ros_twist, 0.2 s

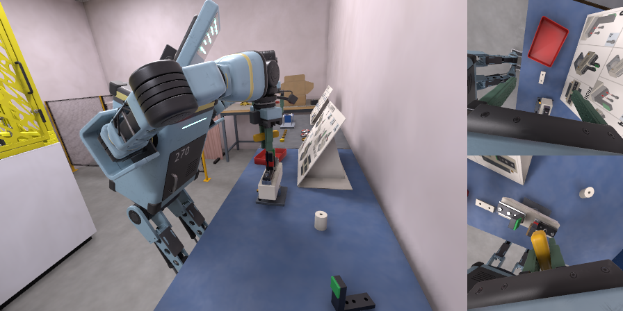R 454 -69 217, 0 1 -100, 68 -74 -1, 17. L 383 252 271, 0 -1 -100, 100 6 0, 110. Base. Camera 614 -677 430, -39 85 -35, 92 38 -10

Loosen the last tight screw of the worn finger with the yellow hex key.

right_twist: {linear: {x: 0.000, y: 0.000, z: 0.000}, angular: {x: 0.00, y: 0.01, z: -2.23}}
right_gripper: {position: 0.000}
left_twist: {linear: {x: 0.000, y: 0.000, z: 0.000}, angular: {x: 0.00, y: 0.00, z: 0.00}}
left_gripper: {position: 0.110}
cmd_vel: {linear: {x: 0.000, y: 0.000}, angular: {z: 0.00}}
